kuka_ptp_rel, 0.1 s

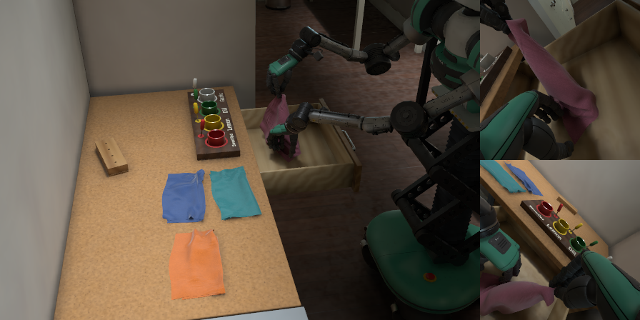R joints 35 29 -14 103 32 -78 5, 592 -230 875, 9 0 -100, 97 25 9, 0, tips 13 44 123, 26 48 125, 3 49 125, -13 47 121, -28 49 110. L joints 61 -3 -58 44 62 -51 -37, 585 -106 715, 0 0 -100, -39 92 0, 45, tips 15 -17 125, 21 -77 126, 4 -77 126, -12 -78 121, -28 -79 109. Torso joints 221. Base. Camera 949 1468 1763, -11 -82 -56, -99 14 -1

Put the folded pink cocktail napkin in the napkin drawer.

R: PTP_REL {A1 -0.25, A2 0.13, A3 0.14, A4 0.00, A5 0.11, A6 0.19, A7 -0.13}
L: PTP_REL {A1 0.85, A2 -1.32, A3 -1.44, A4 -3.02, A5 2.09, A6 1.38, A7 -1.30}
L: GRIP(44.5)
